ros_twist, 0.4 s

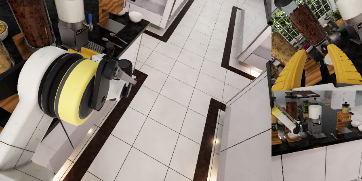R 260 719 1172, -67 72 -14, 70 57 -42, 60. Camera 260 107 1681, 32 53 -79, 93 -31 17

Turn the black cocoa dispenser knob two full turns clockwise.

twist: {linear: {x: -0.086, y: 0.108, z: -0.009}, angular: {x: 0.45, y: -0.07, z: 0.11}}
gripper: {position: 0.060}
